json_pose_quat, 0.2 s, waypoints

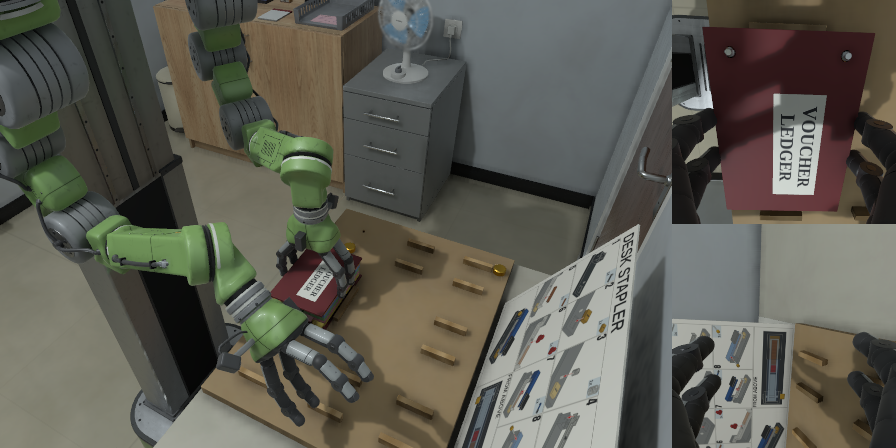R 549 -241 1019, 81 -14 -57, -58 -10 -81, 114, tips 18 -65 147, 18 65 147, -18 65 147, -18 -65 146. L 374 12 935, 0 1 -100, 100 2 0, 109, tips 18 63 148, 18 -61 147, -18 -61 148, -18 63 147. Base. Camera 744 -540 1619, -39 66 -64, 87 49 -3
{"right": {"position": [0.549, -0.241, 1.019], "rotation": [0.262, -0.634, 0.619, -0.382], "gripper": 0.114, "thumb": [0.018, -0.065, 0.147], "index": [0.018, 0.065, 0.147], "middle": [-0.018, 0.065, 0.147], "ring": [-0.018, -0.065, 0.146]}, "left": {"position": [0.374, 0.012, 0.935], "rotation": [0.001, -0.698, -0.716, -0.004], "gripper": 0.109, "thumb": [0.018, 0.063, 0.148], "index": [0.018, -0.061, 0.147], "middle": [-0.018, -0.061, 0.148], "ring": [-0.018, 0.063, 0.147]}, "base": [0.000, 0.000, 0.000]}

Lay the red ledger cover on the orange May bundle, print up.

{"right": {"thumb": [0.018, -0.066, 0.147], "index": [0.018, 0.064, 0.147], "ring": [-0.018, -0.066, 0.146]}, "left": {"position": [0.374, 0.012, 0.931], "rotation": [0.000, -0.698, -0.716, -0.002], "gripper": 0.114, "thumb": [0.018, 0.067, 0.147], "index": [0.018, -0.065, 0.147], "middle": [-0.018, -0.065, 0.147], "ring": [-0.018, 0.066, 0.147]}, "base": [0.000, 0.001, 0.000]}
